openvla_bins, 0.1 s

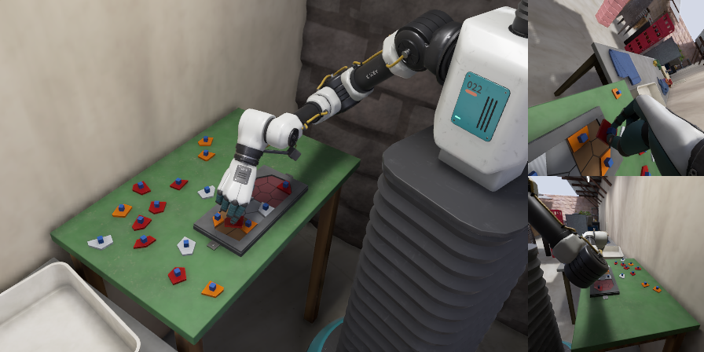R -71 97 1115, -27 72 63, -15 62 -77, 2, tips 15 34 124, 16 57 126, 6 45 65, -10 41 57, -22 41 52. Base. Camera 1726, 3 -77 -64

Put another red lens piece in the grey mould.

129 125 132 127 139 137 0 128 128 128 128 128 128 128 128 128 128 128 128 128 128 128 128 128 128
